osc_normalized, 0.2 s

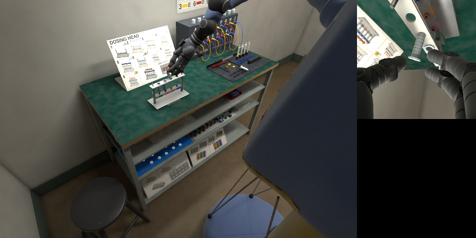R 714 -23 996, 47 42 -78, -79 59 -16, 30, tips 0 -27 176, 15 25 178, -15 26 178. Base. Camera 25 554 1474, 54 -49 -68, -67 -74 -1

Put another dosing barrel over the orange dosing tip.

[0.026, 0.015, 0.029, -0.167, 0.108, 0.075, 0.60, 0.000, 0.000, 0.000, 0.000, 0.000, 0.000, 0.000, 0.000, 0.000, 0.000, 0.000, 0.000]
